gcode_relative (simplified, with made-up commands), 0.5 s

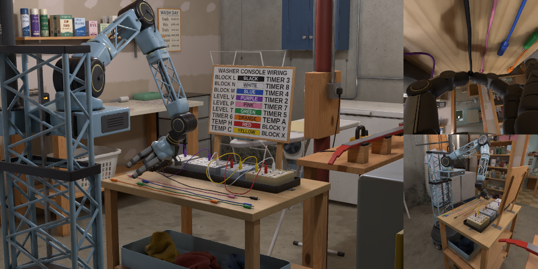R 576 101 42, 4 64 -76, -97 22 14, 4, tips 0 -15 158, 30 109 169, 0 12 162, -30 102 173. Base. Camera -1437 -1426 607, 83 53 -16, 53 -85 -1

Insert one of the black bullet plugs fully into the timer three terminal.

G91 G1 X0.0 Y-0.6 Z13.0 A0.0 B0.0 C0.0 S0.0
M100 (thumb) 0.0 -8.4 6.8
M100 (index) 0.0 -0.8 0.7
M100 (middle) 0.0 12.9 13.4
M100 (ring) 0.0 -6.4 2.1
